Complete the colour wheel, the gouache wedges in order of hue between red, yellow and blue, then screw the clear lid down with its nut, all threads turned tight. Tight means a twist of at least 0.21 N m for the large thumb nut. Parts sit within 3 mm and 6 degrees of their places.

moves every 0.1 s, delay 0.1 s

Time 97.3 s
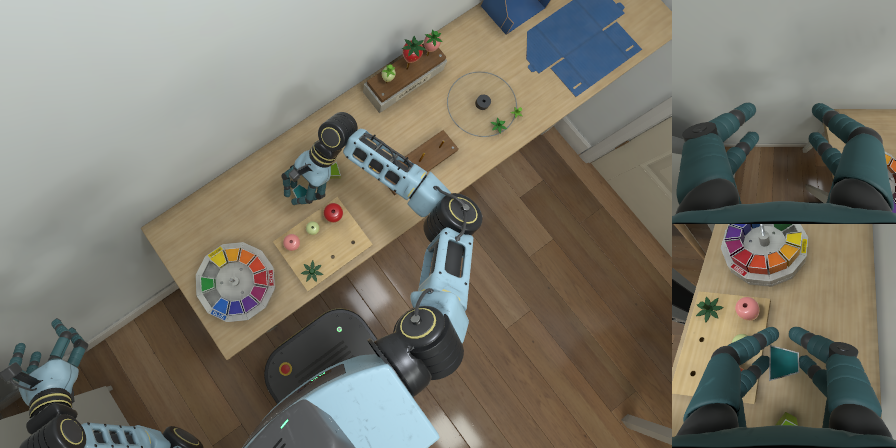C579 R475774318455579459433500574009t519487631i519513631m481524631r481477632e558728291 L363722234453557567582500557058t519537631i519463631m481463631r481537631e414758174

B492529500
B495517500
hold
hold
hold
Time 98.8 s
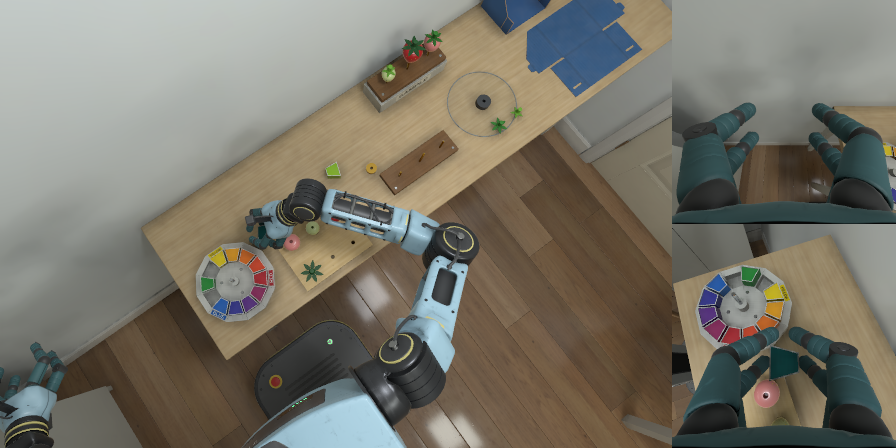C579 R453772295441580490484500599009t519487631i519513631m481524631r481477632e559730279 L358722228453558567582500557058t519537631i519463631m481463631r481537631e409758167

R465498460500535501500
R465498461500535501500
R465498462500536501500
R466499462501536501500
R467501462501536501500
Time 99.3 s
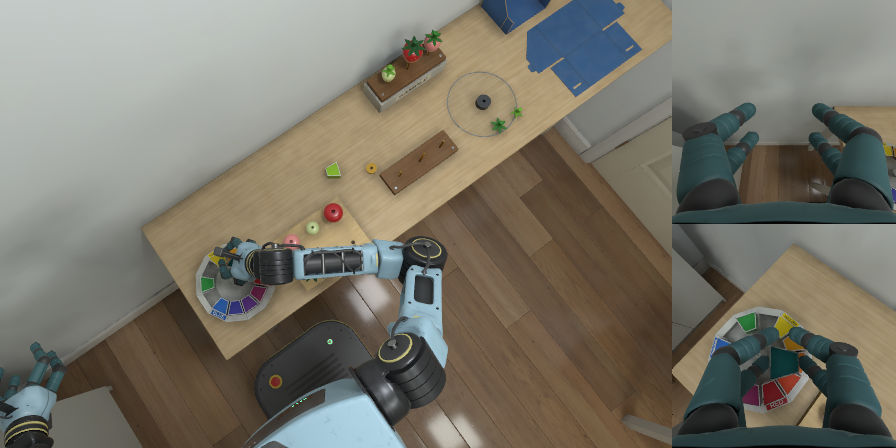C579 R437772279444580522536500593009t519487631i519513631m481524631r481477632e542745273 L358722228453558567582500557058t519537631i519463631m481463631r481537631e409758167

R467504462501536501500
R467509461500535501500
R469514462500534500500e437515459
R476522470501526500500
R485528480501517500500e473507470
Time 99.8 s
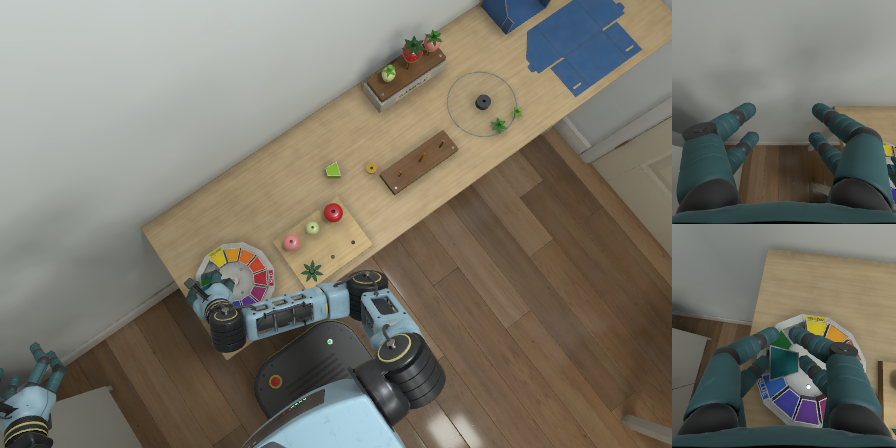C579 R423777264461579547577500564009t519487631i519513631m481524631r481477632e515755257 L358722228453558567582500557058t519537631i519463631m481463631r481537631e409758167

R494522489501509500500e490506479
R500512495
hold
hold
hold
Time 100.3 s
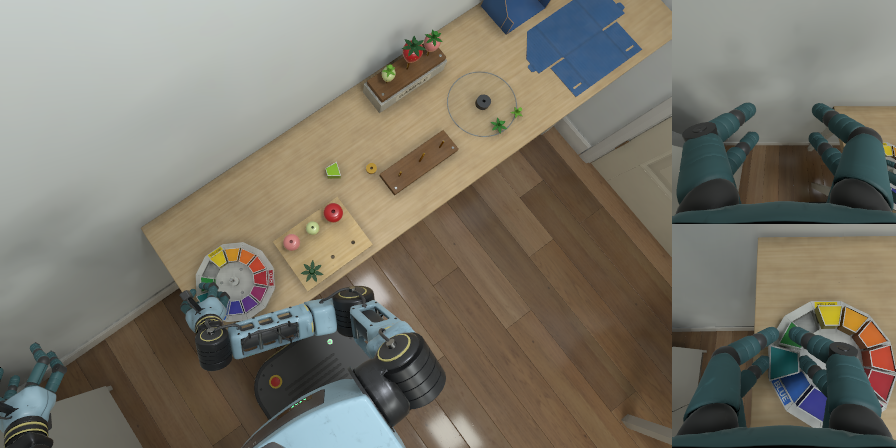C579 R421783262465579551582499557009t519487631i519513631m481524631r481477632e513757251 L358722228453558567582500557058t519537631i519463631m481463631r481537631e409758167

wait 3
R502500501
hold
hold
R502499500
hold
hold
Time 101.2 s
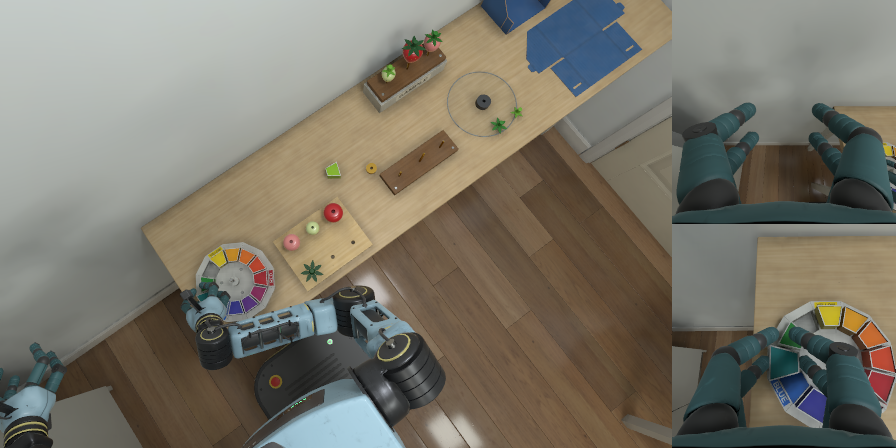C579 R421783262465579551582499557009t519487631i519513631m481524631r481477632e513757252 L358722228453558567582500557058t519537631i519463631m481463631r481537631e409758167

R503504502499499500500
R505508504498499501500
R505512504
R503512503
R502511501
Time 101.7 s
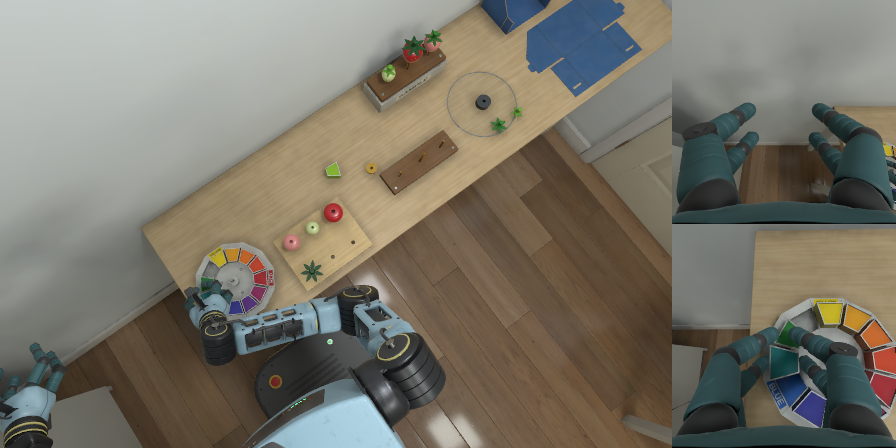C579 R422786263464580549581501558009t519487631i519513631m481524631r481477632e516757252 L358722228453558567582500557058t519537631i519463631m481463631r481537631e409758167

R501510500
R501509499
R501508500
hold
R502502500
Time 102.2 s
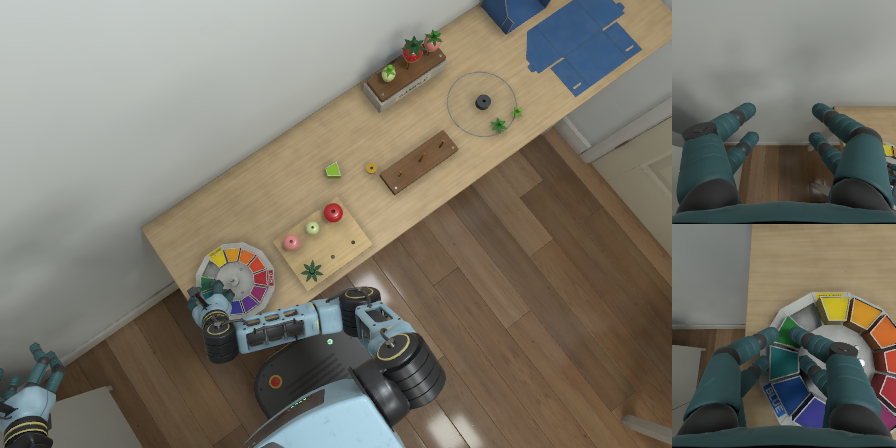C579 R422791263464580549581501558009t519487631i519513631m481524631r481477632e516758251 L358722228453558567582500557058t519537631i519463631m481463631r481537631e409758167

hold
hold
hold
Rm500498500r500502500
Rm500499500r500499500
Rt500498500i500502500m500502500r500498500
